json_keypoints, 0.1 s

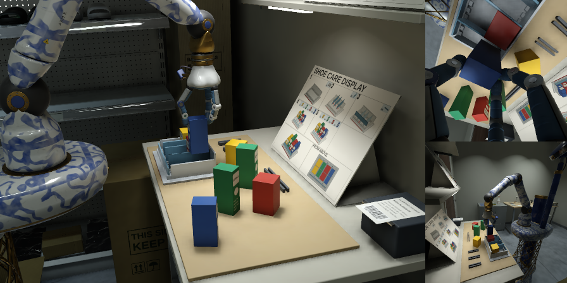R 504 -24 1033, -1 -4 -100, 99 -15 0, 37, tips 0 -56 147, 10 6 146, -10 6 146. Base. Camera 62 -1067 1388, 38 86 -35, 91 -42 -4
{"arm": {"points": [505.1, -19.1, 1153.0, 475.8, -19.5, 1033.2, 532.2, -28.0, 1033.0], "thumb": [0.0, -55.9, 146.7], "index": [10.4, 6.3, 145.8], "middle": [-9.7, 5.9, 145.9]}, "base": [0.0, 0.0, 0.000]}

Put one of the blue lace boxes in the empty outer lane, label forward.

{"arm": {"points": [506.0, -19.7, 1147.0, 484.0, -21.3, 1027.2, 525.7, -27.6, 1027.1], "thumb": [0.0, -51.2, 146.8], "index": [9.4, 2.8, 144.7], "middle": [-9.8, 3.2, 145.2]}}
